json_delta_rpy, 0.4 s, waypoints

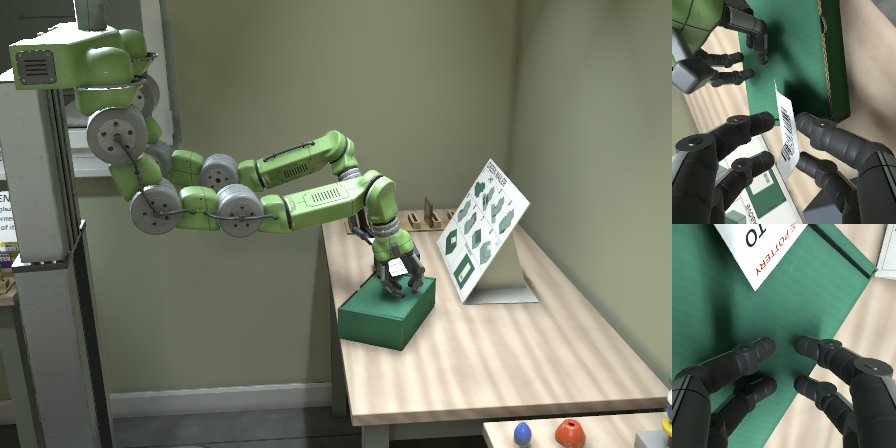R 684 -141 874, 29 -1 -96, 96 -3 29, 14, tips 18 -14 146, 18 16 147, -18 16 147, -18 -14 146. L 655 14 949, 32 -55 -77, -54 56 -62, 14, tips 19 15 147, 18 -15 146, -18 -15 146, -18 17 147. Base. Camera 265 -1641 1599, 16 93 -34, 98 -17 -2

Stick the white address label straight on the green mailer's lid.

{"right": {"position": {"x": -17.3, "y": 11.4, "z": 17.1}, "rotation": {"roll": 0.0, "pitch": 0.1, "yaw": 0.0}, "grip": 0.14, "thumb": {"thumb_x": 0.0, "thumb_y": -2.5, "thumb_z": 0.9}, "index": {"index_x": 0.0, "index_y": 0.1, "index_z": 0.3}, "middle": {"middle_x": 0.0, "middle_y": 0.3, "middle_z": 0.1}, "ring": {"ring_x": 0.0, "ring_y": -1.9, "ring_z": 1.1}}, "left": {"position": {"x": 0.1, "y": -0.2, "z": -0.3}, "thumb": {"thumb_x": 0.0, "thumb_y": -0.2, "thumb_z": 0.3}, "index": {"index_x": 0.0, "index_y": 0.1, "index_z": 0.5}, "middle": {"middle_x": 0.0, "middle_y": 0.0, "middle_z": 0.4}, "ring": {"ring_x": 0.0, "ring_y": -1.4, "ring_z": -0.1}}, "base": {"forward": 0.2, "left": 0.1, "turn_left": 0.0}}
